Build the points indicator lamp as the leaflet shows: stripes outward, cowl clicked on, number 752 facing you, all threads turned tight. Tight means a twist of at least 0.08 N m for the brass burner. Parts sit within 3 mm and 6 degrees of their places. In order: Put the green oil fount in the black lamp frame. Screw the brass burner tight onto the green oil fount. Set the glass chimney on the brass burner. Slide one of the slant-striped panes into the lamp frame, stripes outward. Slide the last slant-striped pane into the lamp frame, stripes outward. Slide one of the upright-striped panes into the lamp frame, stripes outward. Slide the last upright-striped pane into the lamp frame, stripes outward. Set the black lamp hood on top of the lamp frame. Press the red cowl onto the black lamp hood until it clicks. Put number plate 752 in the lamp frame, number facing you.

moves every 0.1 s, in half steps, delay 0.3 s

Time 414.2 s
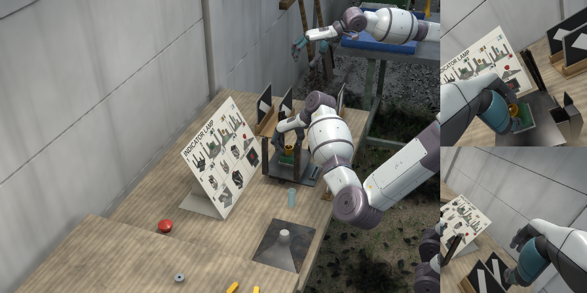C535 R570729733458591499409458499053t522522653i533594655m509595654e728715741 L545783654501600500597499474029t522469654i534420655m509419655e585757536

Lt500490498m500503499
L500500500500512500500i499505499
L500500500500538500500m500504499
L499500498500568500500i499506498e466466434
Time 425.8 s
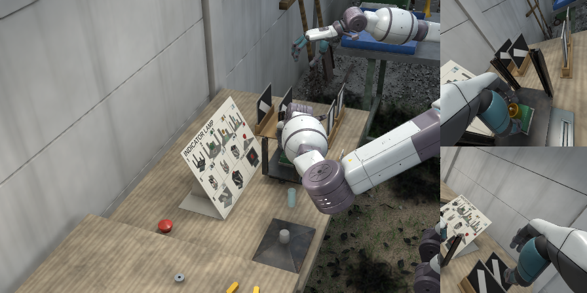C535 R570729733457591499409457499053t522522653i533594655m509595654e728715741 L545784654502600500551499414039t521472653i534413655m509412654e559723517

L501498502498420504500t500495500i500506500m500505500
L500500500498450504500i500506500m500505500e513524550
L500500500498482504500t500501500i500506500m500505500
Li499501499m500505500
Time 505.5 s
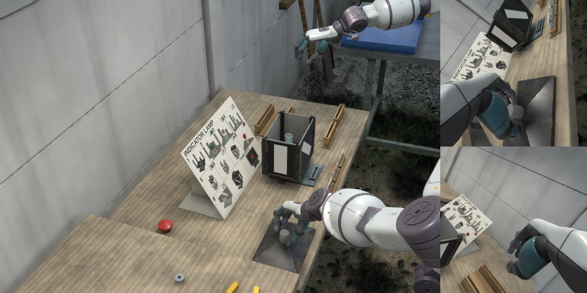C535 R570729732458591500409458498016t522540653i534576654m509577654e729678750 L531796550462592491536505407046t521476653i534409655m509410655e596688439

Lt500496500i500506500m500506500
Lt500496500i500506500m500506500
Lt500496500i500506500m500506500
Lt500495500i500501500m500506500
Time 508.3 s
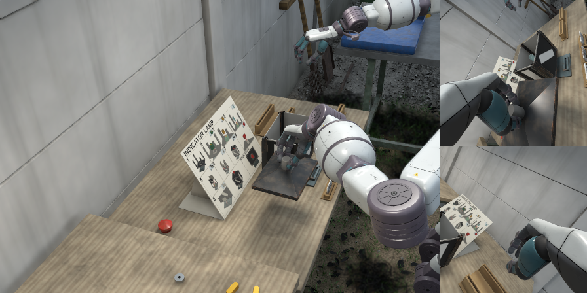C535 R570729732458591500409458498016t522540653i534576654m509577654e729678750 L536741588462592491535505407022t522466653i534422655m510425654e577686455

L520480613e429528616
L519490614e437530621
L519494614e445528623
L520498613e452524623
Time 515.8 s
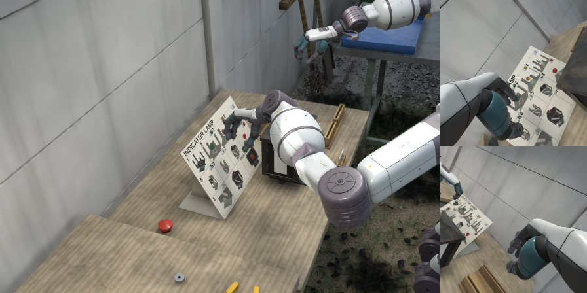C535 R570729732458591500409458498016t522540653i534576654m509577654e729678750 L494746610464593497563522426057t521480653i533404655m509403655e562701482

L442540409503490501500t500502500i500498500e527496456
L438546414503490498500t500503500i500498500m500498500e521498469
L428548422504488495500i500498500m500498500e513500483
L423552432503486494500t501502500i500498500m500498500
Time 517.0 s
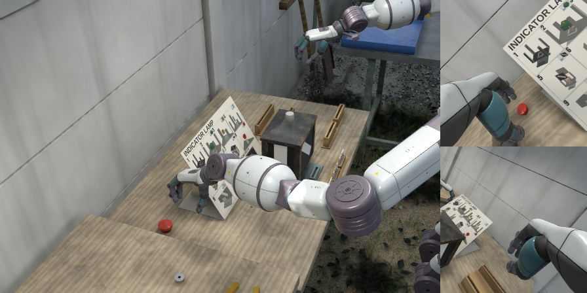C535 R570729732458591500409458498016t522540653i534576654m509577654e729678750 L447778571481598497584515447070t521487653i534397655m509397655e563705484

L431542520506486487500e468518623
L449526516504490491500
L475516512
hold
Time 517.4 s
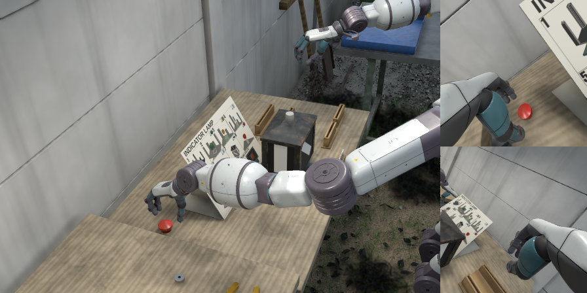C535 R570728732458591500409458498016t522540653i534576654m509577654e729678750 L430789573494600502590506457071t521488653i534396655m509396655e554708509

hold
hold
hold
hold
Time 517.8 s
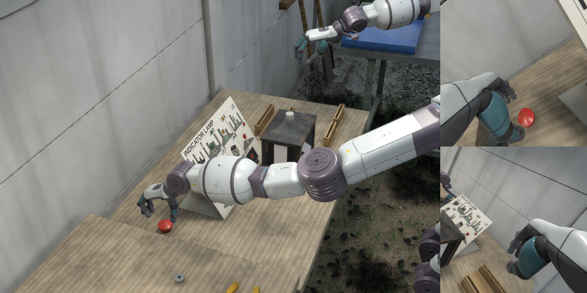C535 R570728732458591500409458498016t522540653i534576654m509577654e729678750 L427790575496600502591505459071t521488653i534396655m509396655e553709516

L499502503
hold
hold
hold
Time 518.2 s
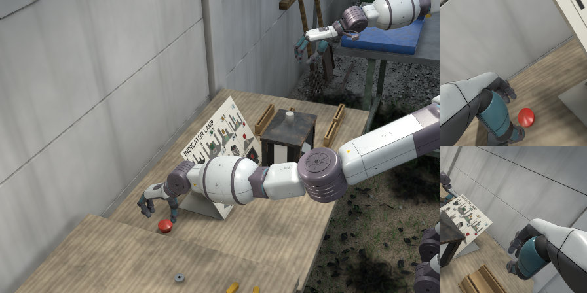C535 R570729732458591500409458498016t522540653i534576654m509577654e729678750 L427791575496600502591505459071t521488653i534396655m509396655e553709517

L504516502t500498500m500501500
L506532506t500499500i500501500
L508550509500498500500
L503550510
L501548506
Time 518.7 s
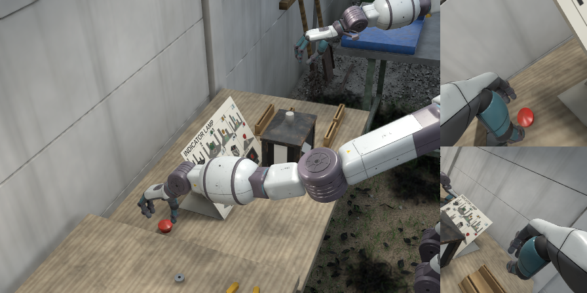C535 R570729732458591500409458498016t522540653i534576654m509577654e729678750 L428794575496600502591505459070t521487653i534396655m509397655e553710518

L500536504
L501520502
hold
L499500498
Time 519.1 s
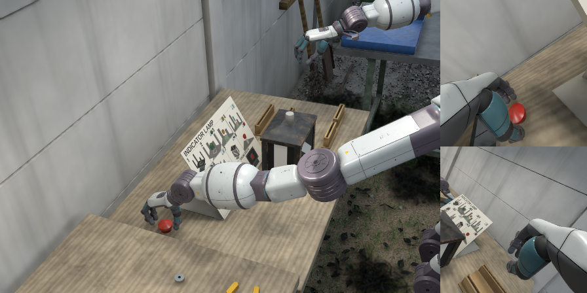C535 R570729732458591500409458498016t522540653i534576654m509577654e729678750 L428803577496600502591505460069t521487653i534397655m509397655e554715524

hold
hold
Lt500499500i500502500m500502500
Lt500495500i500505500m500505500
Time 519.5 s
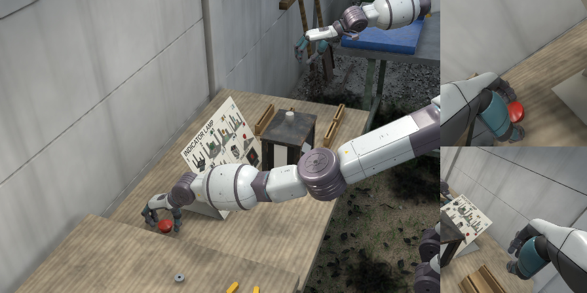C535 R570729732458591500409458498016t522540653i534576654m509577654e729678750 L428804577496600502591505460069t521487653i534397655m509397655e554715525

Lm500505500
Lt500495500i500505500m500505500
Lt500496500i500505500m500505500
Lt500496500i500505500m500505500
Lt500496500i500505500m500505500
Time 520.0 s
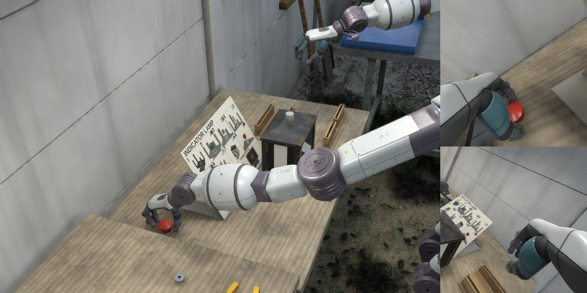C535 R570729732458591500409458498016t522540653i534576654m509577654e729678750 L428804577496600502591505460060t521482653i534402655m509402655e554715525

Lt500496500i500505500m500506500
Lt500496500i500505500m500505500
Lt500496500i500505500m500506500
Lt500494499i500503499m500503499
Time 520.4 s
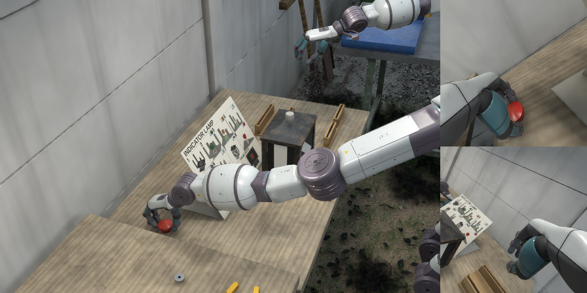C535 R570729732458591500409458498016t522540653i534576654m509577654e729678750 L428804577496600502591505460049t522478653i534408655m509409655e554715525

Lt501479496i499509498m500509497
Lt503465491i498516496m499515494
Lt504462489i498518496m499517494
Lt504461488i498520495m499519493
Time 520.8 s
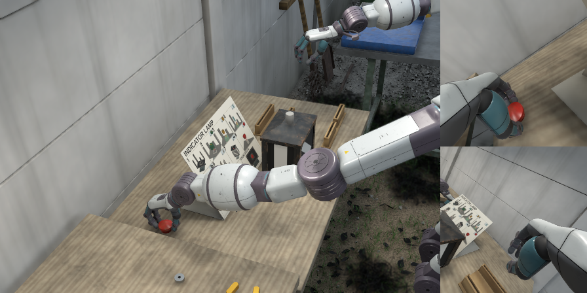C535 R570729732458591500409458498016t522540653i534576654m509577654e729678750 L428804577496600502591505460045t521476653i534411654m509412655e554715525

Li498521495
hold
hold
hold
hold
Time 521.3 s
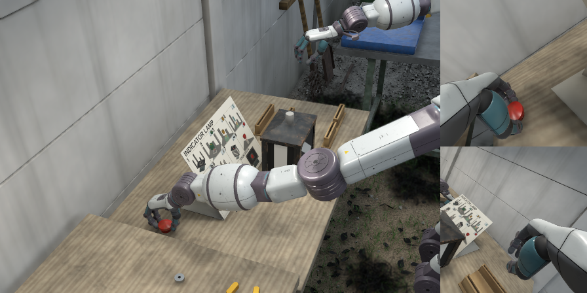C535 R570729732458591500409458498016t522540653i534576654m509577654e729678750 L428804577496600502591505460042t522474653i534411655m509412654e554715525

hold
hold
L501498497
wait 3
L504478500
L511454498
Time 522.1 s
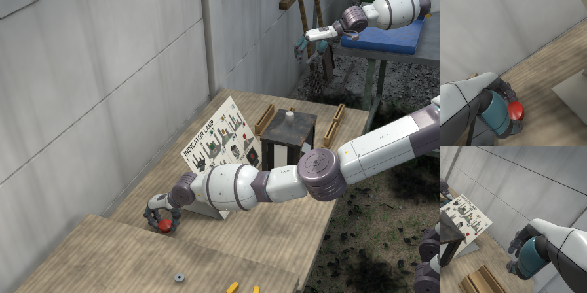C535 R570729732458591500409458498016t522540653i534576654m509577654e729678750 L428804577496600502591505460042t522474653i534411655m509412654e554715524

L532434491e504468405
L557432487e513464381
L576430483e523464373
L583428488e528466382
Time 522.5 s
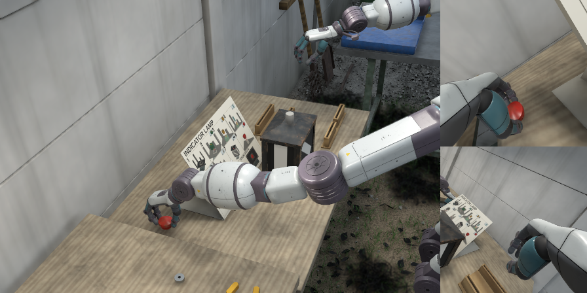C535 R570729732458591500409458498016t522540653i534576654m509577654e729678750 L431796576495600502591505460042t522474653i534411655m509412654e554712514

L588426492e529466395
L590428498e531466410
L589426506e528466425
L589426513e525468436
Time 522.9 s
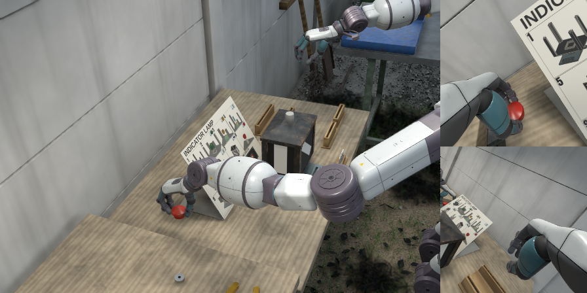C535 R570729731458591500409458498016t522540653i534576654m509577654e729678750 L447782573494600502591506460042t522474653i534411655m509412654e559705489

L590432523e520474451
L589434533e515476463
L586436547e507480480
L583444558e498488497
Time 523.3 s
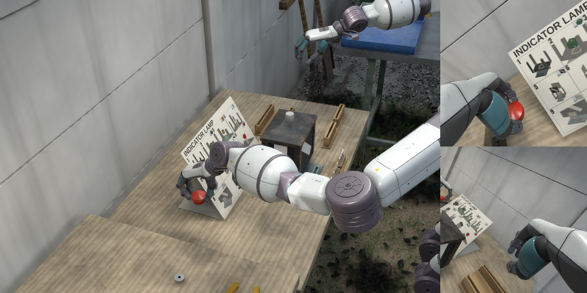C535 R570729732458591500409458498016t522540653i534576654m509577654e729678750 L466767576494600502591506460042t522474653i534411655m509412654e565699476

L576450569e489494513
L570454579e483498526
L569460585e477502537
L571464586e476506542
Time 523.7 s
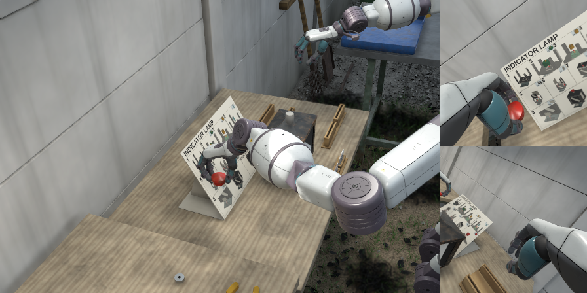C535 R570729732458591500409458498016t522540653i534576654m509577654e729678750 L483755587495600502591506460042t522474653i534411655m509412654e565696474

L572462583e475506545
L574462582e476504549
L575468581e476506554
L575466581e474506559
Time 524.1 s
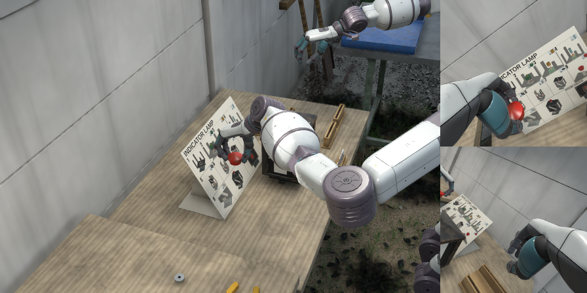C535 R570729732458591500409458498016t522540653i534576654m509577654e729678750 L497747604495600502591505460042t522474653i534411655m509412654e561696482

L577470580e475506564
L579472579e475506568
L577468580e475504573
L579470579e477504579
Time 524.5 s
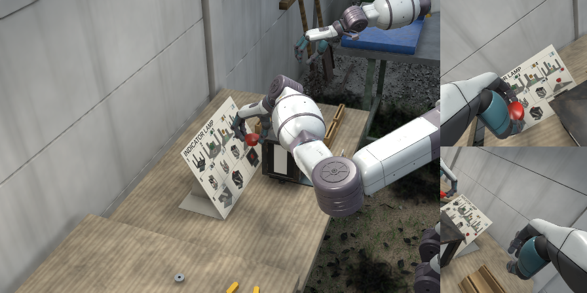C535 R570729732458591500409458498016t522540653i534576654m509577654e729678750 L513741620495600502591505460042t522474653i534411655m509412654e556698494

L579470579e477504583
L581470578e480502588
L580474576e482502592
L576474574e487500591
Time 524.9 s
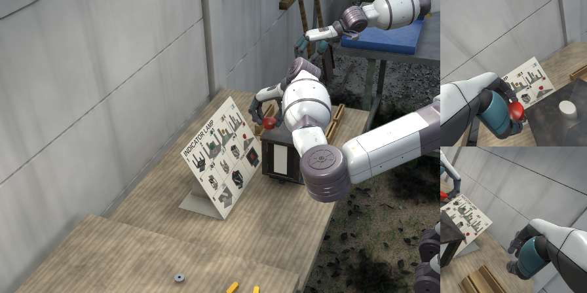C535 R570729732458591500409458498016t522540653i534576654m509577654e729678750 L529734636495600502591505460042t522474653i534411655m509412654e551699510

L560494558e493506571
L538518538
L516526516
L505512504
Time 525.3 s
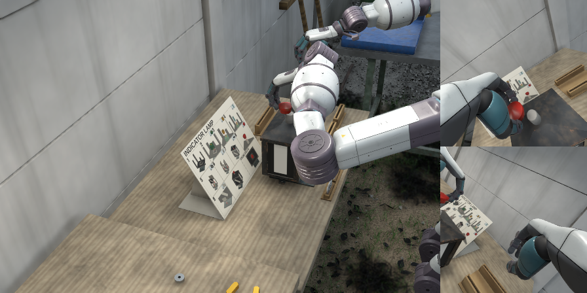C535 R570729732458591500409458498016t522540653i534576654m509577654e729678750 L544730651495600502591505460042t522474653i534411655m509412654e548699527

hold
hold
hold
L499504503
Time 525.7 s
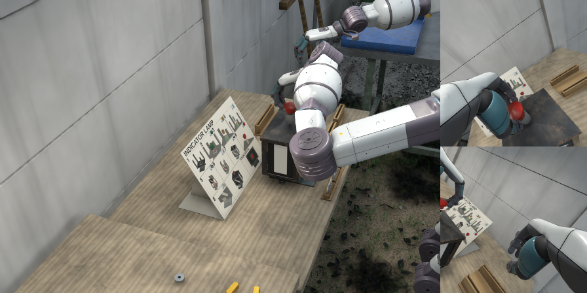C535 R570728732458591500409458498016t522540653i534576654m509577654e729678750 L546733653495600502591505460042t522474653i534411655m509412654e548701530

L498508504
L498512504
L499510503503500501500
L499510503
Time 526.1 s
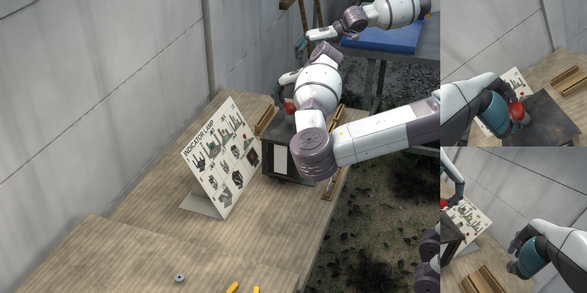C535 R570729732458591500409458498016t522540653i534576654m509577654e729678750 L546734653496600502591505460042t522474653i534411655m509412654e549702530

L500512500
L500512500
L500512500
L500512500
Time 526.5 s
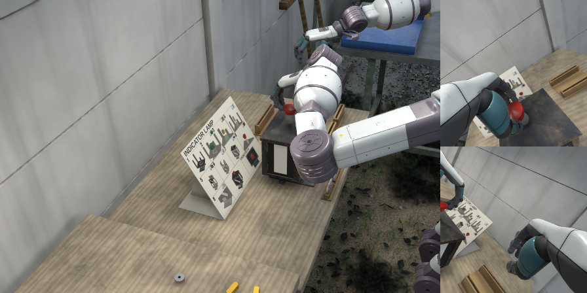C535 R570729732458591500409458498016t522540653i534576654m509577654e729678750 L546736654495600503591506460042t522474653i534411655m509412654e549703530

L500512500
L500512500
hold
hold
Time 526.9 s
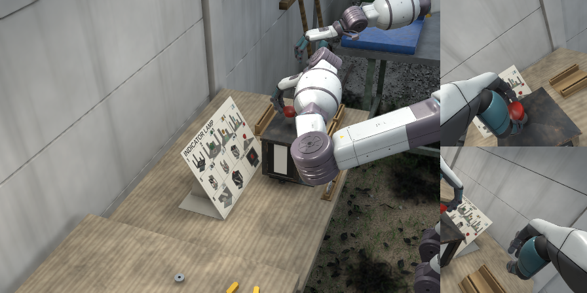C535 R570729732458591500409458498016t522540653i534576654m509577654e729678750 L546739654495600503591506460042t522474653i534411655m509412654e550705529

hold
L500502500
L500506500
L500508500
L500512500
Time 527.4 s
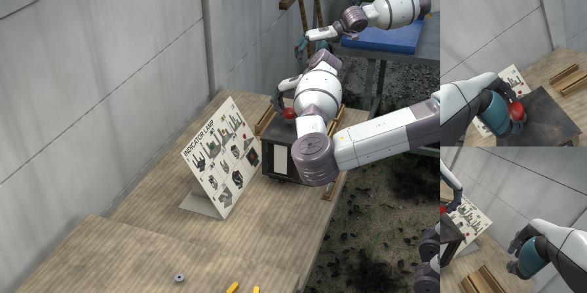C535 R570729732458591500409458498016t522540653i534576654m509577654e729678750 L546740654495600503591506460042t522474653i534411655m509412654e550705529

L500516500
L500518500
L500522500t503463488i497522494m500519494
L500526500e501504497
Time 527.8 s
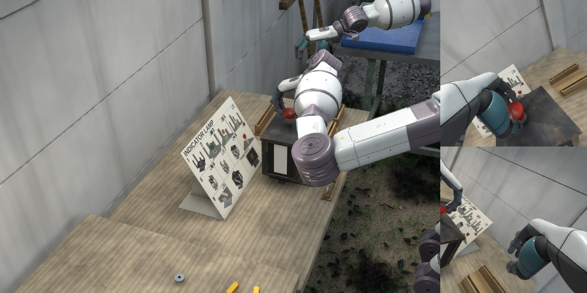C535 R570728731458591500409458498016t522540653i534576654m509577654e729678750 L546740654495600503591506460042t522474653i534411655m509412654e550705529

L500528500i497520495
L500532500
L500536500
R497502502 L497502502500500500500
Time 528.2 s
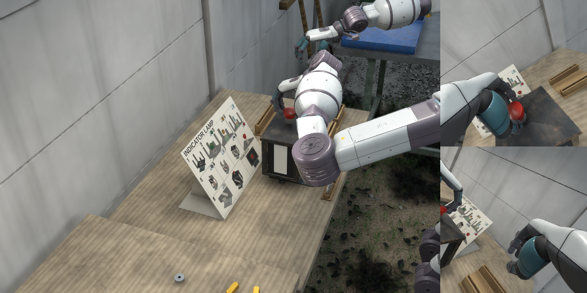C535 R571729731458591500409458498016t522540653i534576654m509577654e729678750 L546740654495600504591506460042t521474653i534411654m509412654e550705529

L498502501499500498500
hold
hold
hold
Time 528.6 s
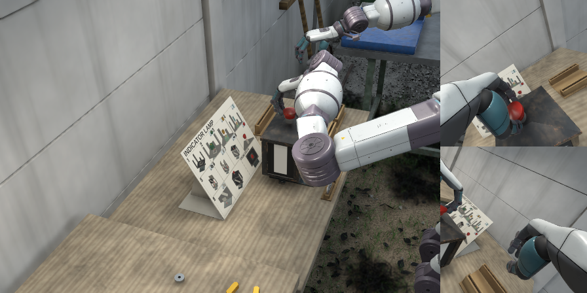C535 R570730731458591500409458498016t522540653i534576654m509577654e729678750 L546741654495600504591506460042t521474652i534411655m509412654e550705529

hold
R498502501i500501501
Rt499494502i499508503m500496497
Rt499478503i497525504m498483483
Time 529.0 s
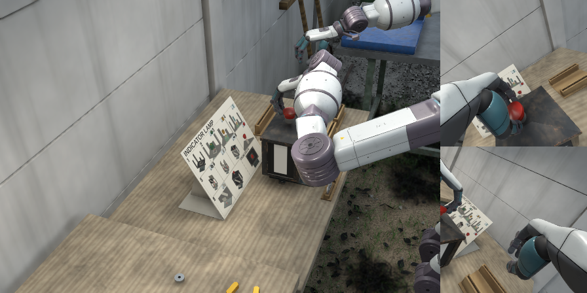C535 R570729732458591500409458498016t522540653i534576654m509577654e729678750 L546740654495600504591506460042t521474653i534411655m509412654e550705529

Rt499461502i494540501m498476460
Rt500456498i491543496m500486451
Rt501467496i493529495m501496461
Ri494514496m501500479
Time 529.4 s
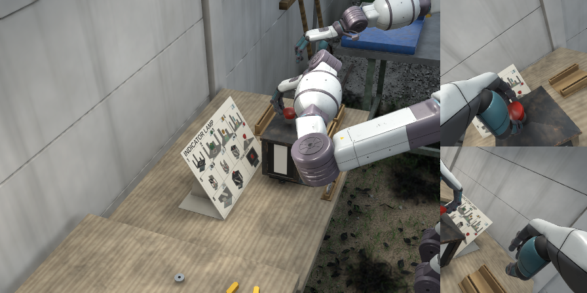C535 R570729732458591500409458498040t521519656i531600658m507559635e729678750 L546740654495600504591506460042t521474653i534411655m509412654e550705529

Rm501499491
Ri498501499
L500500500
hold
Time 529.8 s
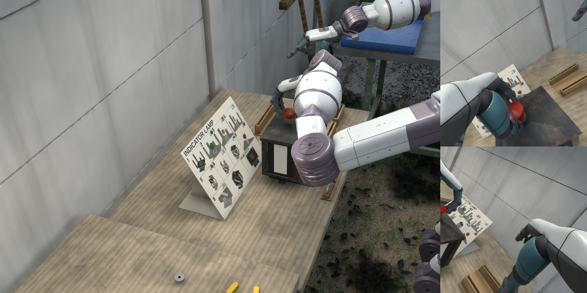C535 R570729732458591500409458498084t522487652i523629653m508554595e729678750 L546740654495600504591506460042t521474653i534411655m509412654e550705529

hold
hold
R507508480503494498500t499504501i499495502 L500502500t503467491i498517496m499517494
R513518455508488498500t499506501i499493502 L502504499t501486498i499507499m500507498
R520528428513482495500t500505501i500491502 L501504497t500501500i500499500m501500500
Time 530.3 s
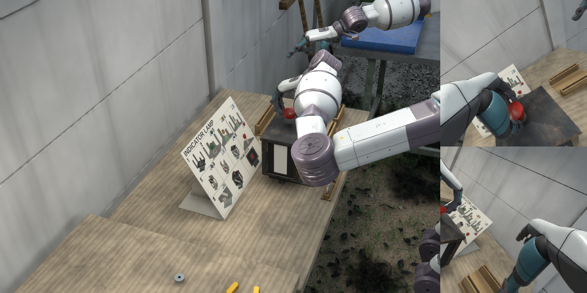C535 R570729732458591500409458498085t522487652i522629653m509554593e729678750 L546740654495600503591506460042t521474653i534411655m509412654e550705529

R524534411518476494500t500509502i500488502m500500497 Lm501500500
R530536401518472494500t500503500i500498500m499500500
R534536396518472494500t500502500i500499500 Lm499500500
R539534396520472495500t500508501i500494501m500500499 Lt500501500i500499500m499498500
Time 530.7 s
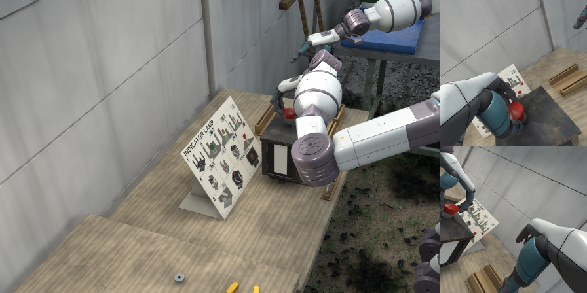C535 R573733721460592502409461487075t521492653i521621655m509554593e729679750 L546740654495600504591506460045t521476653i534409655m509411655e550705529

R543532396520470495500t500500499i500499500m500500501 L500498500t500505500i499495500m500494500
R547528398519468496500t500503499i500498499 L500488500t500509500i499490500m500490500
R550524399518468494500t500500499m500500501 L500472500498502501500t500507501i499491500
R549528402518470494500t500504500i500498499 L501448495t500503501i500496500m500496500
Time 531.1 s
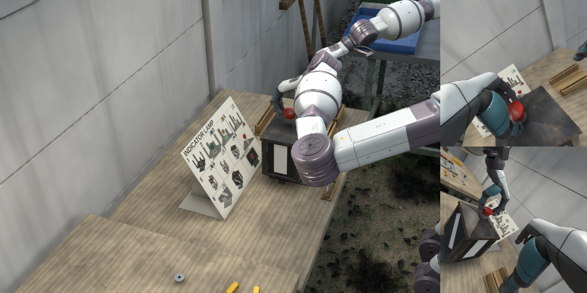C535 R581740701462592508413467464065t521499654i521615656m508554592e728681750 L546741654495600503591506460048t521477653i534408655m509409655e550705529

R543536403518470494500t500506500i500495500e472516503 L500430481502502503500i500501500e489464486
R533550406518468494500i500495500 L495438445507506512500t500499500e496466435
R520562407515468494500t500505500i500495500 L490458408509510520500e509478386
R507574410515470494500t500501500i500499500 L488474384511512523500e525488353
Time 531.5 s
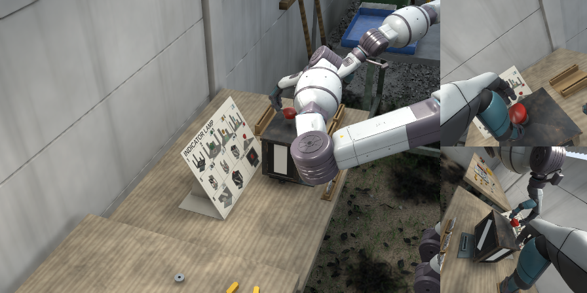C535 R591745680463592512422476442062t521501653i521614654m508554593e725684750 L546733653495600503591506459064t521484654i533399655m509400655e548701528

R500578414516472495500t500507500i500493500m500500498 L487478380511512523500e538486340
R496580419514474496500t500501500i500498500m500501500 L487484383512512521500e551482338
R495582424512474497500t500504500i500497500 L488488384511512519500e563476335
R492586428512476497500t500504500i500495500 L486494385509512516500e576470337
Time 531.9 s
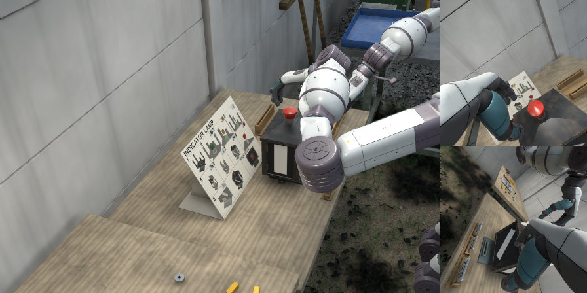C535 R594758662463592515437486424055t521506653i522609654m508554593e711694750 L543724635481598511586522454062t521483653i533401655m509400655e553697501

R488580433512476500500t501512500i501488500m500499497 L483492385507512512500e589458343
R488566444509480499500t500501500i500499500m500499500 L482502383503512510500e598450352
R493550460507486500500i500504500 L482510383501512506500
R497528479504492500500i499507500m500500502 L481514386499512503500
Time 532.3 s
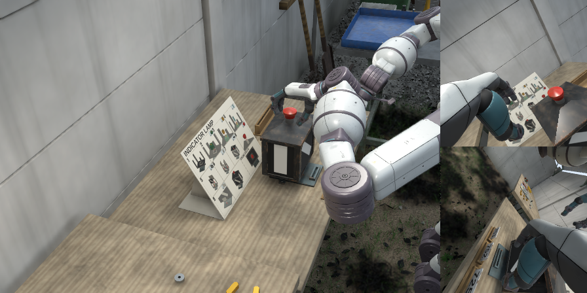C535 R593775646461591517451495413047t521511653i522603655m508555593e696708745 L540721612469593520578537449062t521483653i533401655m509400655e567691468

L480512387500512500500
L480514387500512500500
L480516384502514499500
L480514384502514499500
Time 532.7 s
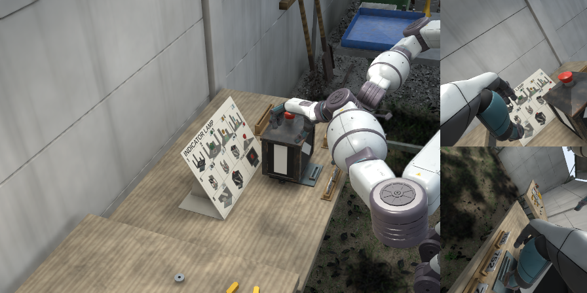C535 R591784639460590517459499409047t522512653i521604655m508554593e690713743 L536723588467591523571540442062t521483653i533401655m509400655e590679442

L479514385503514498500
L481514388503514498500
L481516393503512498500
L484512410502510499500e555444484
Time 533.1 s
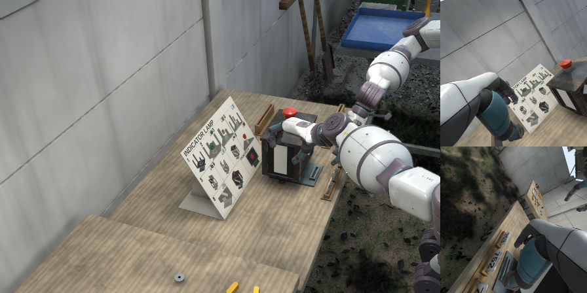C535 R591784639460590517459499409047t521511653i521604655m508554593e690712743 L533726564469591527565541436062t521483653i533401655m509400655e613664428

L486508434502508499500e534452491
L491502466
hold
hold
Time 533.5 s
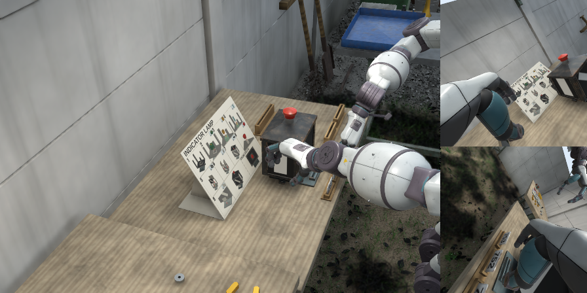C535 R591784639460590517459499409047t521511653i521604655m508554593e690712743 L529728544472591531560542431062t521483653i533401655m509400655e625652424

R500500500
R502504499
R501518497
R498534497500502500500
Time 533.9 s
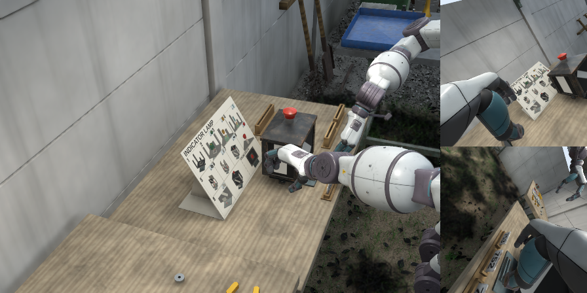C535 R591784639460590517459499409047t521511653i521604655m508554593e690712743 L529728541473591531559542431062t521483653i533401655m509400655e626650424

R496542498 L500502500
R497542499
R499534498
R499526498
